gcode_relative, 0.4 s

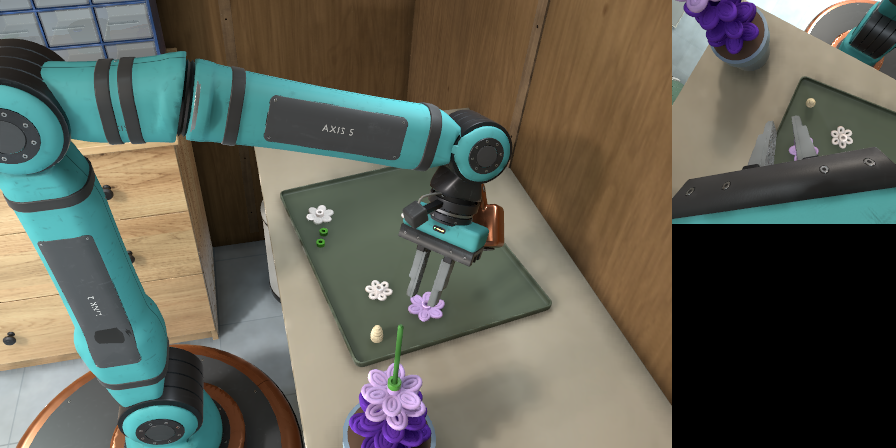R 465 -169 118, -35 -24 -90, -55 83 -1, 23. Camera 129 -660 785, 28 68 -67, 93 -38 -1

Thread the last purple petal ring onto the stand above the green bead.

G91 G1 X30.2 Y35.0 Z-42.4 A-0.1 B-0.1 C0.0 S23.3
